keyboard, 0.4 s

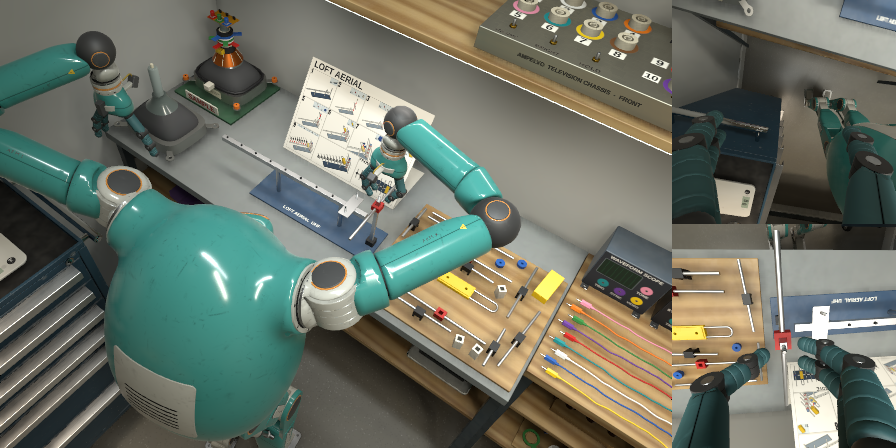R 168 962 861, -5 100 3, -82 -6 57, 30, tips 0 -24 145, 12 23 146, -12 23 146. L -434 853 897, 0 100 0, 90 0 -43, 126, tips 0 75 145, 12 -74 147, -12 -74 147. Base. Camera 1186, 5 78 62, 100 -6 0

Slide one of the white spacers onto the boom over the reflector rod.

R> r17
